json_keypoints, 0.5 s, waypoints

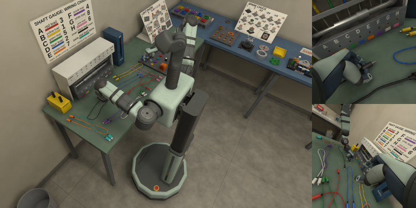R 392 -301 1101, 4 42 -91, 67 66 33, 14, tips 13 21 105, 13 58 105, 6 36 62, -8 34 55. L 576 0 860, 1 -50 -87, -100 -2 0, 4, tips 14 -26 90, 15 -49 91, 5 -36 62, -8 -34 55. Base. Camera -221 718 2106, 27 -56 -79, -85 -53 8
{"right": {"points": [387.5, -351.2, 1210.3, 381.0, -312.2, 1095.8, 403.7, -289.9, 1107.0], "thumb": [12.7, 20.6, 104.5], "index": [12.7, 57.6, 105.1], "middle": [5.5, 36.3, 62.4], "ring": [-8.2, 33.7, 55.4]}, "left": {"points": [574.6, 59.4, 963.9, 563.9, -0.3, 859.6, 588.2, 0.3, 859.6], "thumb": [14.5, -26.0, 89.9], "index": [15.2, -49.3, 91.4], "middle": [5.2, -36.4, 62.3], "ring": [-8.3, -33.5, 54.8]}, "base": [0.0, 0.0, 0.000]}

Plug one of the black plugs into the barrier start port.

{"right": {"points": [387.5, -351.4, 1210.2, 380.9, -312.4, 1095.7, 403.8, -289.9, 1107.1], "thumb": [12.8, 20.8, 104.4], "index": [12.7, 58.2, 105.2], "middle": [5.5, 36.2, 61.7], "ring": [-8.2, 33.7, 55.5]}, "left": {"points": [574.6, 59.8, 994.8, 566.1, 0.1, 890.5, 586.1, 0.6, 890.6], "thumb": [15.6, -36.7, 85.5], "index": [16.8, -39.1, 86.9], "middle": [5.2, -36.5, 56.6], "ring": [-8.3, -33.6, 50.4]}}
